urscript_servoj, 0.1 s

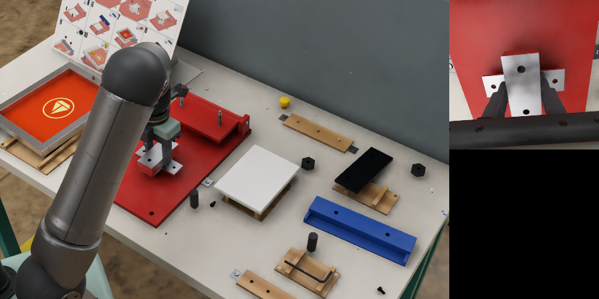R joints -19 33 38 112 -27 45 42, 342 359 50, -1 0 -100, 52 -86 0, 43. Torso joints 499. Base. Camera 77 -659 1121, 28 65 -71, 92 -39 0
servoj([-0.3325, 0.5675, 0.6718, 1.9529, -0.4760, 0.7938, 0.7311])
rq_move(154)
set_torso([0.499])
set_base([0.000, 0.000, 0.0000])

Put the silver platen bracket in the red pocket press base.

servoj([-0.3434, 0.5791, 0.6600, 1.9585, -0.4872, 0.7760, 0.7413])
rq_move(177)
